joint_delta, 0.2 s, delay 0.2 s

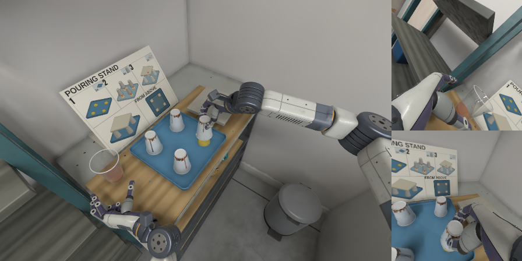R joints 78 55 -71 94 59 -63 74, 674 -273 1003, 17 38 -91, 91 -41 0, 40, tips 15 18 125, 24 72 125, 6 73 125, -10 41 59, -22 41 54. L joints 23 8 -38 99 -53 -70 150, 661 114 953, 96 -24 -12, -24 -97 0, 96, tips 15 10 124, 24 -104 125, 6 -104 125, -10 -40 66, -21 -39 59. Torso joints 665. Base. Camera 320 50 1515, 51 -40 -77, -63 -78 -1

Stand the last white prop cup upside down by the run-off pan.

R494499498504485503512485t500506499i499498499m500497499r500500500l500500500 L500498500491498506505499t500500501i500500500m500500500r500500500l500500500 B500500500
